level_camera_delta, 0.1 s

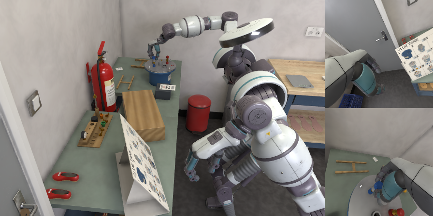R -40 776 1845, 0 100 0, -72 0 69, 23, tips 22 36 153, 34 80 154, 9 79 155. L 147 623 568, 0 100 0, 95 0 32, 40, tips 21 -27 153, 30 -88 155, 6 -88 154. Base. Camera 1006, 2 56 83, 100 -3 0

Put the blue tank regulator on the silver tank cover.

R500504502500500500485t501515496i499492498m500494498 L500500500500500500501t500500500i500500500 B500500500
